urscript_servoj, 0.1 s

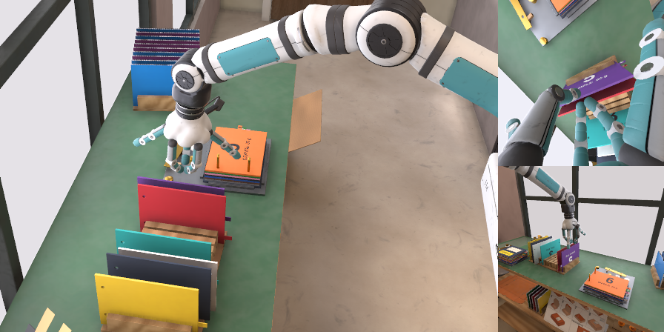R joints 13 64 57 -3 52 -110, 767 -180 195, 9 -7 -99, -14 99 -8, 11, tips 0 -14 147, 113 -36 129, 8 11 146, -8 11 147, -112 -36 130. Torso joints 841. Base. Camera 462 920 1076, 11 -78 -61, -98 -19 6
servoj([0.2346, 1.1225, 1.0023, -0.0577, 0.9069, -1.9199])
rq_move(237)
set_thumb([0.000, -0.014, 0.147])
set_index([0.113, -0.036, 0.129])
set_middle([0.008, 0.011, 0.146])
set_ring([-0.008, 0.011, 0.147])
set_little([-0.112, -0.036, 0.130])
set_torso([0.841])
set_base([0.000, 0.000, 0.0000])

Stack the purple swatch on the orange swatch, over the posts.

servoj([0.2297, 1.2188, 0.8349, -0.0088, 1.0588, -1.8650])
set_index([0.112, -0.037, 0.130])
set_middle([0.008, 0.012, 0.146])
set_ring([-0.008, 0.010, 0.146])
set_little([-0.114, -0.037, 0.128])
set_base([0.000, 0.000, 0.0001])
